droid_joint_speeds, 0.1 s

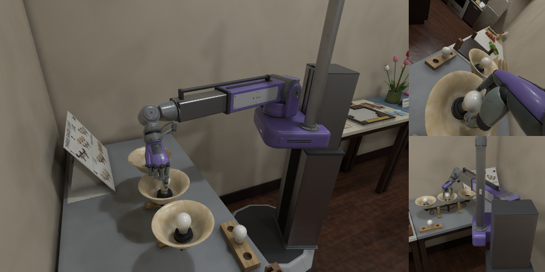R joints -32 90 192 36 -83 -82, 570 453 196, 0 0 -100, -35 94 0, 31, tips 15 13 122, 15 82 123, 6 36 87, -8 32 78, -18 32 70. Torso joints 703. Base. Camera 447 1177 726, -2 -90 -44, -100 2 1

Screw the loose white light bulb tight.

[-0.02, 0.00, -0.010, -0.02, 0.06, 0.06, 0.69, 0.000, 0.037, 0.001, 0.000, 0.000, 0.000, 0.000, 0.000, 0.000, 0.000, 0.000, 0.000, 0.000, 0.000, 0.000, 0.000, 0.000, 0.000, 0.00]
